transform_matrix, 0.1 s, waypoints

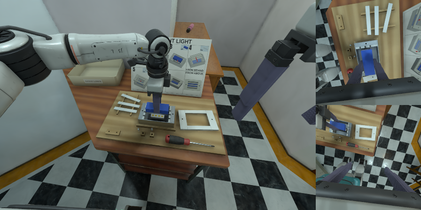R 305 -213 1113, 0 0 -100, 0 -100 0, 128. L 494 29 905, 0 0 -100, 100 -8 0, 39. Base. Head 4 48. Camera 149 5 1299, 67 4 -74, 6 -100 0
right matrix: 1.000 0.000 0.000 0.305 0.000 -1.000 0.000 -0.213 0.000 0.000 -1.000 1.113; gripper: 0.128
left matrix: 0.078 0.997 0.001 0.494 0.997 -0.078 -0.005 0.029 -0.005 0.002 -1.000 0.905; gripper: 0.039
base: 0.000 0.000 0.000
head: 0.064 0.839

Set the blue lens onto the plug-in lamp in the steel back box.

right matrix: 1.000 0.000 0.000 0.306 0.000 -1.000 0.000 -0.213 0.000 0.000 -1.000 1.113
left matrix: 0.071 0.997 0.005 0.495 0.997 -0.071 0.003 0.030 0.003 0.005 -1.000 0.887; gripper: 0.036
head: 0.059 0.839
